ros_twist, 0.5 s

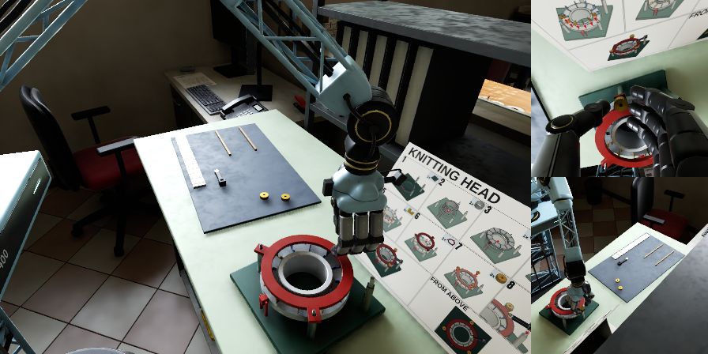R 785 -75 125, 0 0 -100, -11 -99 0, 30, tips 0 -28 176, 30 25 178, 0 26 179, -30 25 178. Base. Camera 476 -516 632, 23 79 -57, 96 -28 0

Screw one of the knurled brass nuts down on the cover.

twist: {linear: {x: -0.001, y: -0.003, z: 0.001}, angular: {x: 0.00, y: 0.00, z: 1.84}}
gripper: {position: 0.031}
thumb: {thumb_x: 0.000, thumb_y: 0.000, thumb_z: 0.000}
index: {index_x: 0.000, index_y: 0.000, index_z: 0.000}
middle: {middle_x: 0.000, middle_y: 0.000, middle_z: 0.000}
ring: {ring_x: 0.000, ring_y: 0.000, ring_z: 0.000}
cmd_vel: {linear: {x: 0.000, y: 0.000}, angular: {z: 0.000}}
